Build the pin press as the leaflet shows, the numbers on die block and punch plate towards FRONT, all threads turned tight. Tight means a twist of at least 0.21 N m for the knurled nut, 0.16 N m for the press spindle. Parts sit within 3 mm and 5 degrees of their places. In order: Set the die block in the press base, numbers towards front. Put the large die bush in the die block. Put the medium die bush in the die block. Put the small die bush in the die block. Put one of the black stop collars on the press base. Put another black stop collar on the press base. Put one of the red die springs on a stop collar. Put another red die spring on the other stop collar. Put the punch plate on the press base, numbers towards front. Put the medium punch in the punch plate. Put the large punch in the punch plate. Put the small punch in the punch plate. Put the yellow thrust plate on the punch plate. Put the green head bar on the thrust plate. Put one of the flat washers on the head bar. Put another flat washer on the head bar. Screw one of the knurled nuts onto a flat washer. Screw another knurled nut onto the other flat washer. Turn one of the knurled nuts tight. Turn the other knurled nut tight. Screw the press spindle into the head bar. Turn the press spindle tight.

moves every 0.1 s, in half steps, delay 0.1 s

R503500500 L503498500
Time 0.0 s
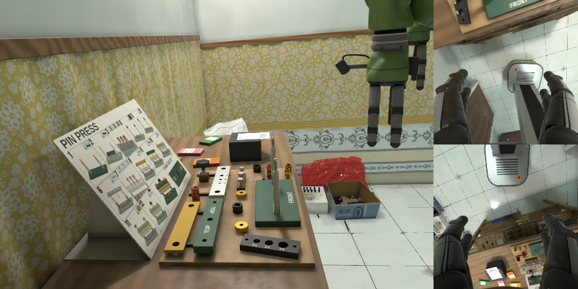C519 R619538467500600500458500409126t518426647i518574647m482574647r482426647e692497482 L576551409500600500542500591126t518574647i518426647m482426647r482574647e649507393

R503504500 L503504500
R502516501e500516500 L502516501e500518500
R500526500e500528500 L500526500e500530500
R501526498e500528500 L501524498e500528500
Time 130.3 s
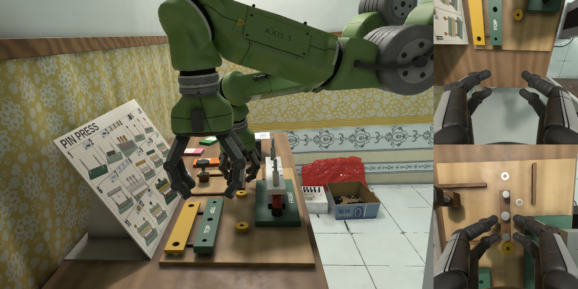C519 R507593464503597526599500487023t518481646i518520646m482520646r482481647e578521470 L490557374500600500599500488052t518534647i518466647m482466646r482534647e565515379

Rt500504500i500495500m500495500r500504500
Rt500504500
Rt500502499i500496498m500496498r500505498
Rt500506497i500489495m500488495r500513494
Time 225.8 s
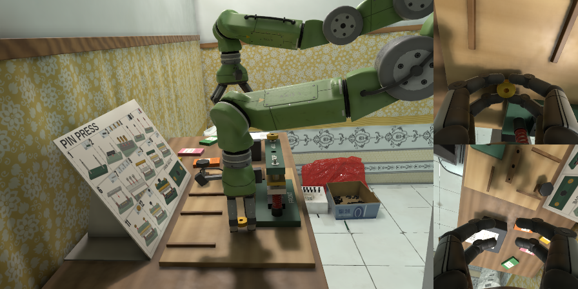C519 R507558504500600500404500473029t518478631i518523631m482522631r482477631e582501485 L504599411500600500499500600005t519511631i518490630m482490630r482510630e575518387

R523502460502412501500r500503500 L503394500i500503499m500502499r500497499
R522502459500410500500t500498500i500499500m500499500 L509394502498502499500t500498499m500503499
R521504460501410498500t500502498i500495498m500495498r500506497 L524400508498506499500
R521504460501410498500t500501500i500499500m500499500r500501500e509506495 L545412517500512497500m500502500e528476494
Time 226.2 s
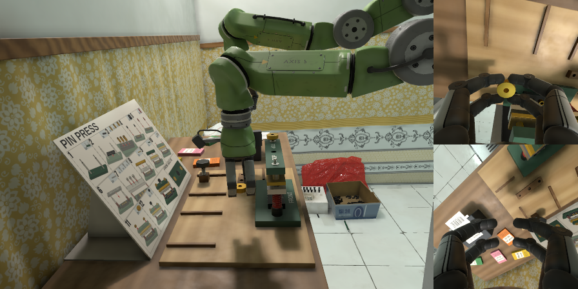C519 R512558495499600500439499421024t518480631i518519630m482519631r482481631e588504482 L505578411499600500500500600004t519511630i518491630m482491630r482510630e578512386

R521502460498408499500t500502499i500497499m500497499r500503499 L569438525500516497500m500501500e544486489
R521500460499408502500t500501501i500502501m500502501r500498501 L584468529500520497500i500502499
R523502460500410500500 L574492525500518497500t499500500r500499500
R522502459500410500500 L551504516500512497500i500501500m500501500
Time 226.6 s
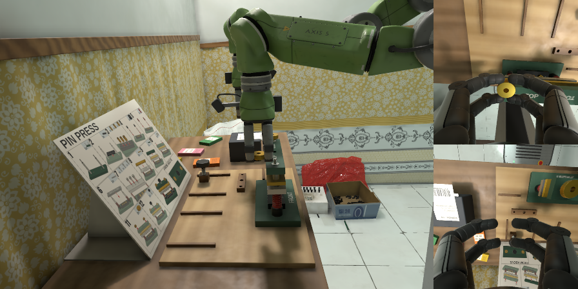C519 R516559487499600500504500400020t518481630i518517630m482516630r482484630e592507480 L518564416499600500511500599004t519510630i518491630m482491631r482509630e588508383

R519502459500410500500 L525508510500506497500
R519504462500410500500 L508508503m500500499
R519504462500410500500 Lr500499500
R521502460500410500500
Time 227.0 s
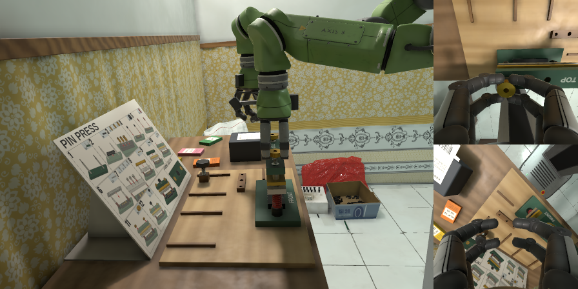C519 R520560478499600500566501425021t518482631i518519630m482518631r482482630e596510479 L524565419500600499517501599005t518511630i518490631m482491631r482510631e591508382

R522502459501410498500 Lt501500500m500501500
R523502460501408498500
R522502462498410499500
R521502460498410499500
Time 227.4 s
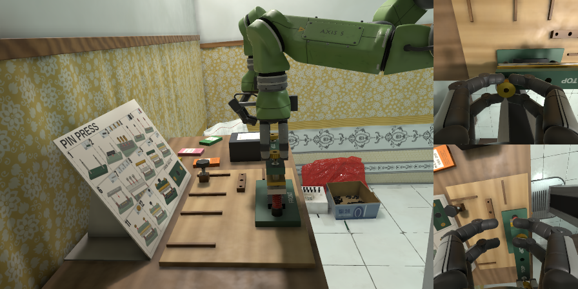C519 R524560470500600501599501484021t518482631i518519630m482518631r482482630e600512478 L524566419500600500517500599005t519511630i518490631m482490631r482510631e591508382

R521504460500410500500
R519506462500416500500
R515510471500434500500 Li500501500
R510512480498456499500
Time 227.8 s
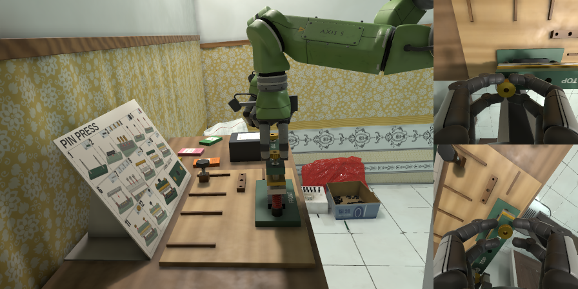C519 R528561461500600501587500549021t518482631i518519630m482518631r482482630e602515478 L524566419500600500517500599005t519511630i518490631m482490631r482510631e591508382

R507508491498478499500
Re500522500 Li500501499
Re500520500
hold
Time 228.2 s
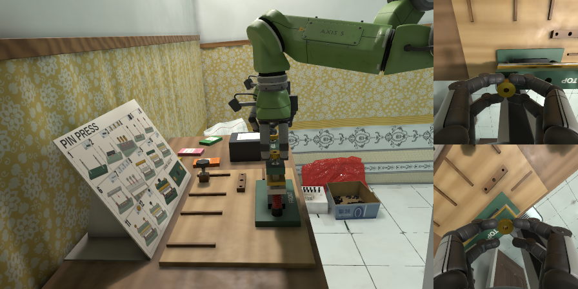C519 R530563458500600500575500566021t518482631i518519630m482518631r482482630e602518478 L524566419500600500517500599005t519511630i518490631m482490631r482510631e591508382

hold
hold
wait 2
R502496501
hold
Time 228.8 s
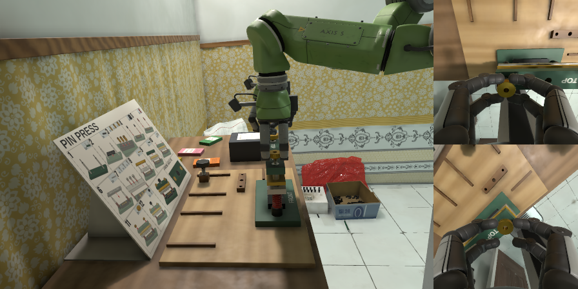C519 R530563458500600500576500566021t518482631i518519630m482518631r482482630e602519478 L524566419500600500517500599005t519511630i518490631m482490631r482510631e591508382

R503498500
hold
hold
R503510500 L503500500502500497500
R501522498 L503504500504500495500
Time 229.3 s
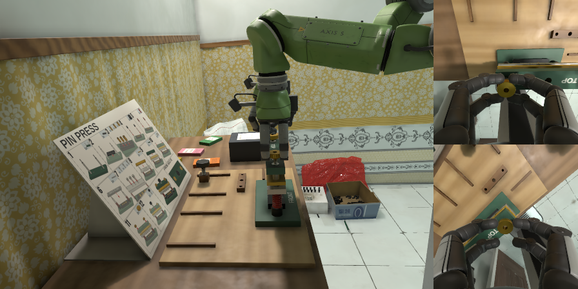C519 R530563459500600500576500566021t518482631i518519630m482518631r482482630e602518478 L524566419501600500517500599005t519511630i518490631m482490631r482510631e591508382

R501524498 L503506500
R501520498t500503500i500497500m500497500r500502500 L503508500501500498500
R503512500t500506500i500495500m500495500r500505500 L503508500
L503508500
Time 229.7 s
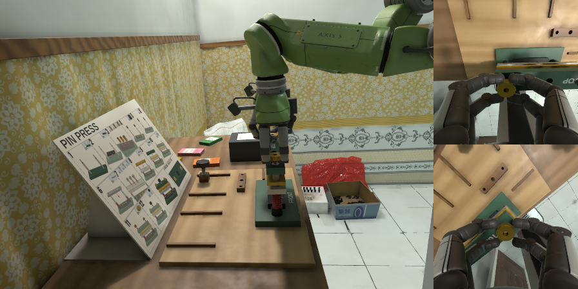C519 R530568458500600500576500566019t518483631i518518630m482517631r482483630e602520478 L525567419503600502517498599005t519511630i518490631m482490631r482510631e591509382

Rt500504500i500495500m500495500r500505500
Rt500499500i500499500m500499500r500501500 L503502500
Rt500502497i500494497m500494497r500505497 Lr500499499
Rt500507494i500489493m500489493r500510493
R503498500499508502500t500506496i500492495m500492495r500508495 L503500500500508500500
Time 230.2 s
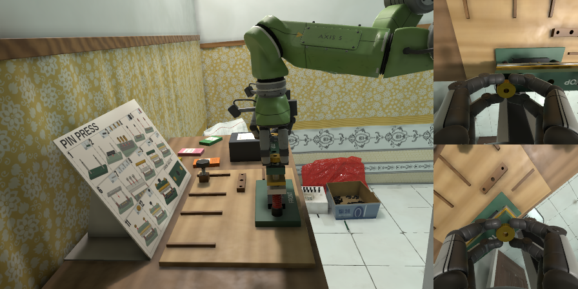C519 R530568458500600500576500566011t518486631i518513630m482512630r482488630e602520478 L524568419503600502517498599005t519511630i518490630m482490631r482510631e591509382

R501498498499548502500i500493496r500505498 L503500500500550500500
R501498498500594500500t500505497i500493496m500498499 L502502501499594502500t500499499
R503498500500614500500t500506497i500492496m500497499r500503499 L502502501499614502500t500499500i500502500m500501499r500498499
R503498500500618500500t500509497i500489495m500493498r500507498 L503500500500618500500e496522502
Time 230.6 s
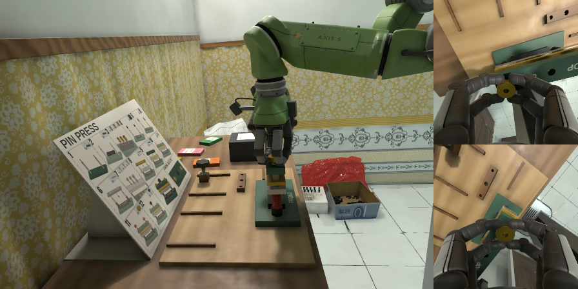C519 R530568458500600500594500535006t518488629i518510629m482507627r482493627e603519478 L524568419503600500550498586005t519511630i518490630m482491631r482510630e590510382

R503498500500618500500t500509496i500489494m500491496r500508496 L503500500500618500500i500502499
R503498500500618500500i500489495m500492497r500508497 L502500501500618500500
R502500501500618500500t500506498i500492497m500494498r500506498 L504500501500618500500i500502499
R502500501500618500500t500504498i500495498m500497499r500503499e500490500 L504500501500618500500r500499500e501506498
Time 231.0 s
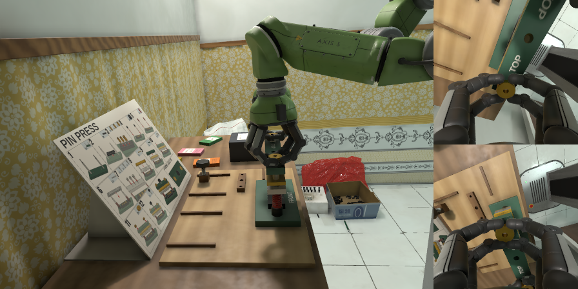C519 R530568458500600500586500449002t519490629i518508629m482506627r482494627e604516478 L524568419502600498599499515004t519511630i518490630m482491630r482510630e590514383

R504500501500618500500t500502499i500497498m500498500r500501500 L503500500500618500500
R504500501498618499500t500501499i500498499m500500501r500500501 L503500500500618500500
R504500501498618499500i500499499m500501501r500499501 L504500501500618500500t500501500i500502500
R506502502500618500500t500501500r500499501 L503500500500618500500
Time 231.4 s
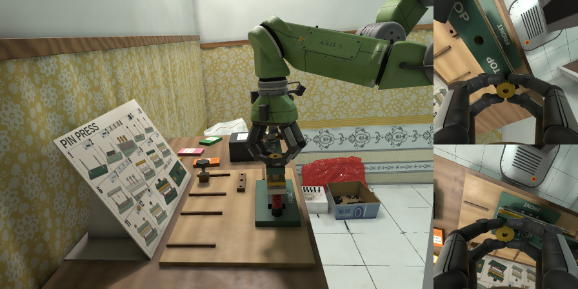C519 R529568458499600500515500401004t519489630i518509630m482507628r482493628e604512478 L524568419499600498574499433005t519510630i518490631m482491630r482510631e591517382

R506502499500618500500i500499500m500502501r500498501 L503500500500618500500i500501500
R506502499498618499500i500499500 L503500500500618500500
R506502499498616499500 L503500500501618498500t500499500i500502499
R507502498500616500500t499500500i500500499 L503500500500618500500
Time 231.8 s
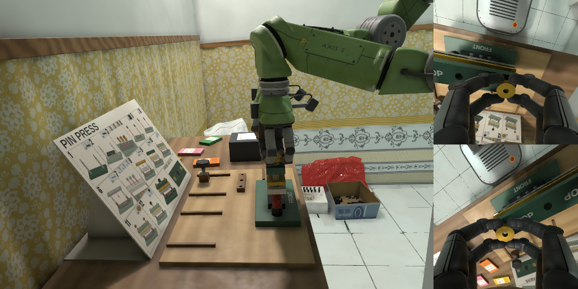C519 R529568459500600500432500427005t519489630i518510630m482507629r482493629e604508478 L524568419498600499494499400006t519511630i518490631m482491630r482510631e591520382

R507502498500618500500r500497502 L503500500500618500500r500498499
R505502496500618500500i500499500m500501501 L503500500498618499500
R505502496500618500500i500499500 L501500498498616499500
R505502496499618502500i500498500 L501500498500618500500
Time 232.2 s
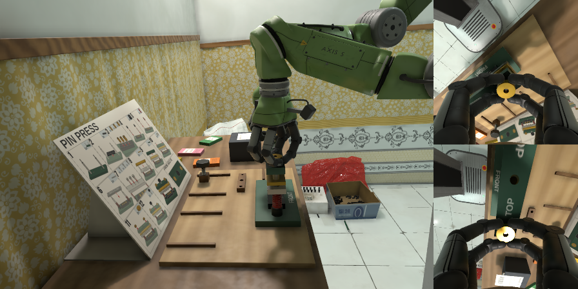C519 R529568459500600500400500506006t518489630i518511630m482509629r482493629e604504478 L524568419499600500419499442005t519511630i518490631m482491630r482510631e591523382

R504502498499618502500r500498501 L501500498500618500500r500499500
R502500497500618500500m500499500 L501500498499618502500
R503500500498616499500t501501499e498490499 L501500498497616500500e489534507
R503502500500618500500 L500500500497618500500i500501500
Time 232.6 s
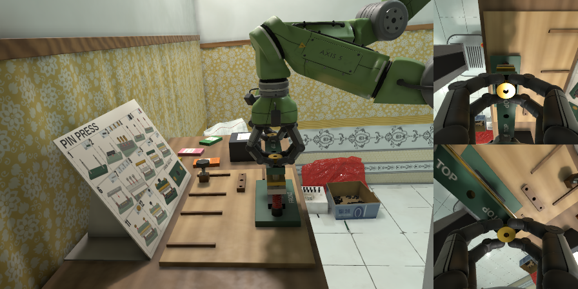C519 R530568458500600500442500581006t518489631i518510631m482511630r482491630e604500478 L524569419499600501403499526005t519511630i518490631m482491630r482510631e590525382

R503502500500618500500t500501500i500499500m500499500 L500500500500618500500t500502500i500499500m500498501r500501500
R503500500500610500500t500499500i500501500m500501500r500499500 L503500500500610500500t500504500i500496500m500495501r500504500
R504500498500568500500t499498500i500502500m500502500 L501500498500568500500t500506501i500494500m500492501r500507500
R504500498500524500500t500497500i500503500m500503500r500498500 Lr500506500
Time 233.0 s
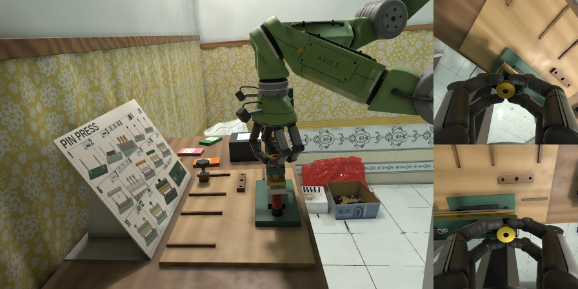C519 R529568458500600500524500597005t518489630i518510630m482510630r482490630e604500478 L524569419499600500457500590008t519512630i518488631m482490630r482511631e589530383

Rt500497500i500504500m500503500r500497500 Lt499503500m500495500
Rt500495500i500506500m500505500r500493500 L503498500500500500500m500498500
R503500500i500506500
Rt500498500i500505500e504544501
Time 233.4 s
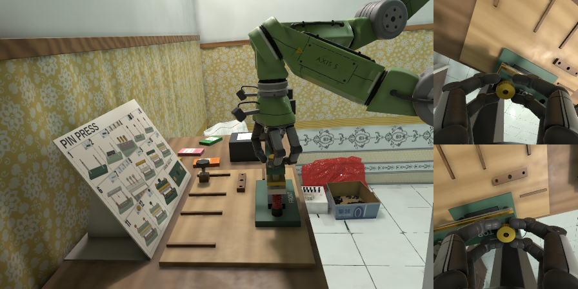C519 R530568458500600500535500594013t518485630i518514630m482514630r482487630e604500478 L524569419500600500467500594018t518517631i518483631m482483631r482517631e588530383

R502498501500492500500i500502500 L502500501500492500500
R500498500500454500500i500500501e502520501 L500500500500452500500
R501500498502412501500i500499500 L500498500500412500500
R501500498502392501500 L503498500500394500500
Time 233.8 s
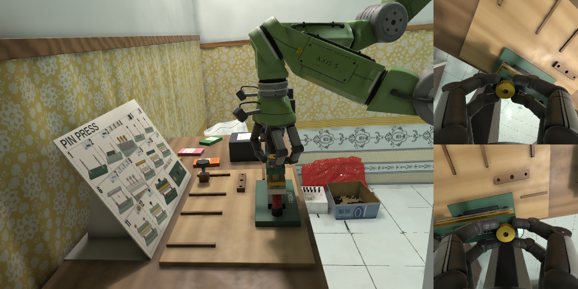C519 R530568458500600500520500598019t518483630i518518630m482517630r482483630e604503478 L524569419500600500454500589018t518517631i518483631m482483631r482517631e588530383

R503500500500390500500i500499500r500500501 L503500500499390502500
R503498500500390500500 L503500500500388500500
R503498500500390500500 L503498500500390500500
R503500500500390500500 L503498500500390500500
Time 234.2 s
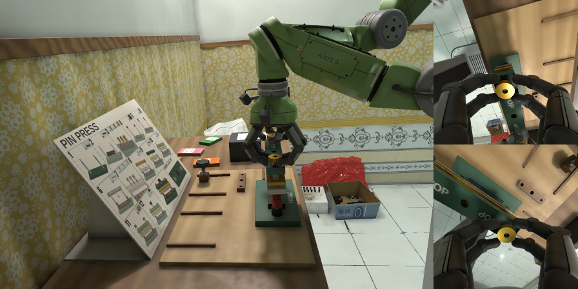C519 R530569458500600500442500582018t518483630i518517631m482517630r482483631e604506478 L524569419500600500404500527018t518517631i518483631m482483631r482517631e589527383

R502500501500390500500 L502498501502390501500
R500498500500390500500 L502498501502390501500e503492500
R501498498500390500500 L503500500500390500500
R503500500500388500500 L503500500500388500500
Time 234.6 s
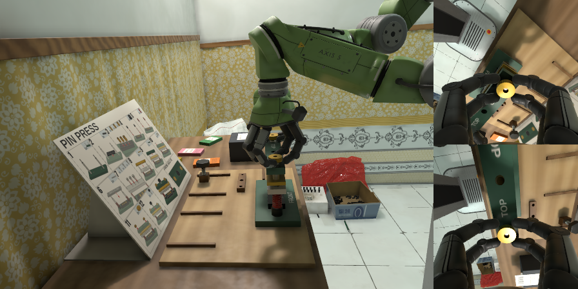C519 R530569458500600500401500512018t518483630i518517631m482517630r482483631e604509478 L524568419500600500416500446018t518517631i518483631m482483631r482517631e590524383

R503500500500388500500e498520499 L503498500500388500500
R500498500502390501500 L503498500500390500500
R502498501502390501500 L502498501500390500500
R503500500500390500500 L500500500500390500500
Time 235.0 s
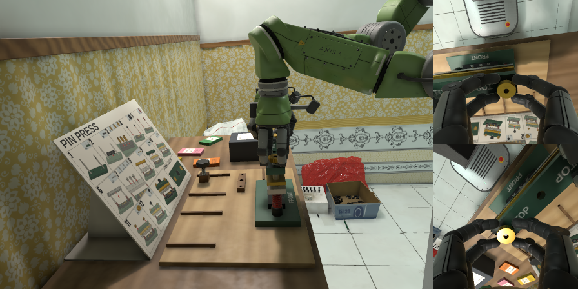C519 R530569458499600500425499434018t518483630i518517631m482517630r482483631e604513478 L524568419500600500483500401018t518517631i518483631m482483631r482517631e590521382

R503500500501390498500 L501500498502390501500e503490500
R503498500503390500500 L503498500502390501500
R501498498500390500500 L503498500500390500500
R500498500500390500500 L503498500500390500500
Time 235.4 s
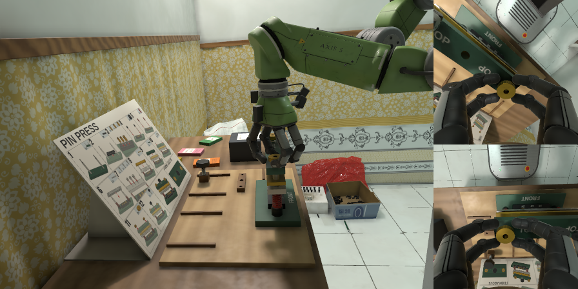C519 R530569458500600500498500400018t518483630i518517631m482517630r482483631e604516478 L524569419500600500562500421018t518517631i518483631m482483631r482517631e591518382

R502500501500390500500e498506499 L502498501500390500500e501490498
R503500500500388500500 L502498501500390500500
R503500500502388501500 L502498501499390502500
R503500500502390501500 L503500500499390502500
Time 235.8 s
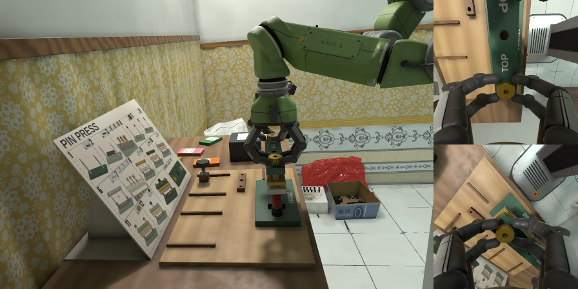C519 R530568458500600500573500432018t518483630i518517631m482517630r482483631e603518478 L524568419500600500600500493018t518517631i518483631m482483631r482517631e591515382

R501498498500390500500 L503500500502388501500
R503500500500390500500 L501498498502388501500
R502498501500390500500t500503500i500497500m500497500r500503500e500506500 L501498498500390500500t501496500i500504500m500503500r500497500e501490498
R502498501502390501500t500505500i500495500m500495500r500505500 L503498500500390500500t501494500i500506500m500505500r500495500
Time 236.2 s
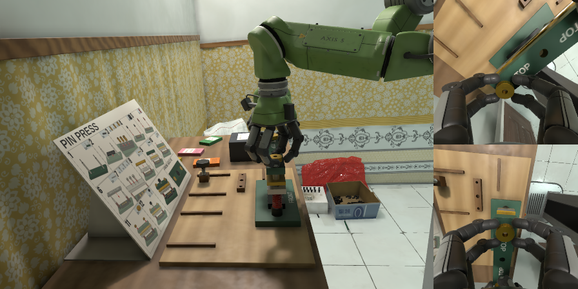C519 R530569458500600500600500508018t518483630i518517631m482517630r482483631e603521478 L524568419500600500572500570018t518517631i518483631m482483631r482517631e591511382

R501500498502398501500i500495500r500505500 L502498501499398502500t500495500m500505500r500495500
R501500498500436500500t500504500i500495500m500496500r500505500 L502500501499436502500t500499500i500501499m500502500r500498500
R503498500500476500500t500501499i500496498m500497498r500504498 L503500500t500498498i500506496m500506497r500495497
Rt500506495i500488492m500488493r500512492 Lt500495496i500511493m500512493r500490494
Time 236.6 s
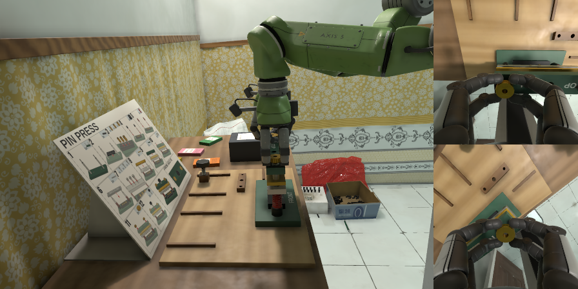C519 R529569458500600500572500570009t518488630i518513631m482512630r482488631e602523478 L524568419500600499511501599008t518512631i518488631m482486631r482513631e591508382

Rt500510492i500482487m500483488r500517487 L503498500502500501500t500491494i500515491m500516490r500486491
Rt500508495i500486491m500487492r500513491 Lt500495496i500511493m500511493r500490494
Rt500508497i500488494m500491496r500511495 Lt500496499i500510496m500509496r500491496
R501496498499510502500t500505498i500491496m500494498r500508497 L503494502500510500500t500498500i500507497m500506497r500493497
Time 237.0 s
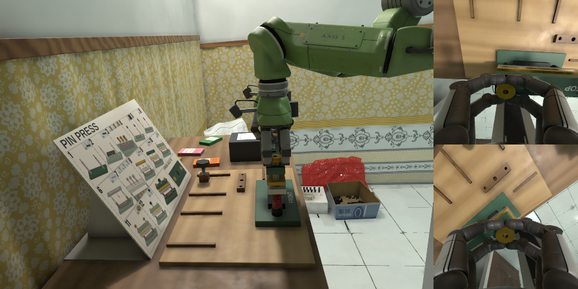C519 R530569459500600500570500571001t518490628i518508628m482506626r482493627e602523478 L524569419500600500509500600000t519507627i518493628m482492628r482509628e592508381

R501496498499550502500t500504499i500493497m500495499r500506498 L503496502500550500500t500499501i500505498m500505498r500494498
R503498500500594500500t500502499i500495498m500497499r500504498 L503498502500594500500t500500501i500504498m500503499r500496499
R503500500500614500500t500501499i500497498m500499499r500502499 L503498502500616500500t500501500i500503498m500502499r500498499
R503500500500618500500t500501499i500498499m500500501r500501499 L502500501500620500500t500502501i500502499m500501500r500499500
